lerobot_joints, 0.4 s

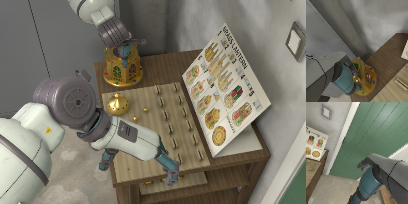R joints 79 97 -54 132 67 -81 64, 492 -488 428, 0 -1 -100, 90 -44 0, 119, tips 21 -14 152, 30 130 154, 6 130 155. L joints 96 34 -106 107 59 -104 147, 636 159 141, 0 0 -100, -32 -95 0, 10, tips 22 -36 153, 23 -79 155, 9 -54 93. Torso joints 544. Base. Camera 382 -878 1109, 22 62 -75, 95 -32 2
{"right_j1.pos": 78.9, "right_j2.pos": 96.6, "right_j3.pos": -53.8, "right_j4.pos": 132.3, "right_j5.pos": 67.3, "right_j6.pos": -81.0, "right_j7.pos": 63.8, "right_grip.pos": 100, "right_thumb_x.pos": 21.3, "right_thumb_y.pos": -13.6, "right_thumb_z.pos": 151.9, "right_index_x.pos": 29.9, "right_index_y.pos": 129.6, "right_index_z.pos": 153.6, "right_middle_x.pos": 5.8, "right_middle_y.pos": 130.3, "right_middle_z.pos": 154.5, "left_j1.pos": 96.4, "left_j2.pos": 34.2, "left_j3.pos": -106.5, "left_j4.pos": 107.0, "left_j5.pos": 58.8, "left_j6.pos": -103.9, "left_j7.pos": 147.1, "left_grip.pos": 9, "left_thumb_x.pos": 21.6, "left_thumb_y.pos": -36.1, "left_thumb_z.pos": 153.5, "left_index_x.pos": 23.5, "left_index_y.pos": -78.9, "left_index_z.pos": 154.7, "left_middle_x.pos": 8.7, "left_middle_y.pos": -54.2, "left_middle_z.pos": 92.6, "t1.pos": 543.6, "forward.pos": 0.0, "left.pos": 0.0, "turn_left.pos": 0.0}

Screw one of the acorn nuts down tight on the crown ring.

{"right_j1.pos": 78.9, "right_j2.pos": 96.6, "right_j3.pos": -53.8, "right_j4.pos": 132.3, "right_j5.pos": 67.3, "right_j6.pos": -81.0, "right_j7.pos": 63.7, "right_grip.pos": 100, "right_thumb_x.pos": 21.2, "right_thumb_y.pos": -13.5, "right_thumb_z.pos": 151.9, "right_index_x.pos": 30.0, "right_index_y.pos": 129.5, "right_index_z.pos": 153.6, "right_middle_x.pos": 5.7, "right_middle_y.pos": 130.2, "right_middle_z.pos": 154.5, "left_j1.pos": 96.4, "left_j2.pos": 34.1, "left_j3.pos": -106.7, "left_j4.pos": 107.1, "left_j5.pos": 58.5, "left_j6.pos": -103.9, "left_j7.pos": 146.9, "left_grip.pos": 5, "left_thumb_x.pos": 21.6, "left_thumb_y.pos": -40.6, "left_thumb_z.pos": 153.5, "left_index_x.pos": 23.4, "left_index_y.pos": -75.8, "left_index_z.pos": 154.8, "left_middle_x.pos": 8.6, "left_middle_y.pos": -53.7, "left_middle_z.pos": 92.1, "t1.pos": 543.6, "forward.pos": 0.0, "left.pos": -0.2, "turn_left.pos": 0.0}
